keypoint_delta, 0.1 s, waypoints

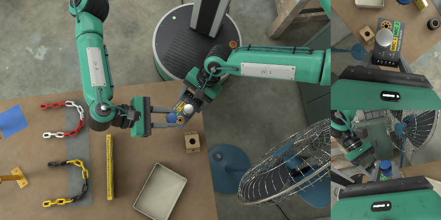R 17 769 144, 92 39 4, 5 -2 -100, 31. L 87 868 219, -31 88 -36, -77 -1 64, 70. Camera 1801, 0 98 21, 100 0 0

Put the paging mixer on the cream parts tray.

R506515506505489490504491509 L501496504506500497486499505
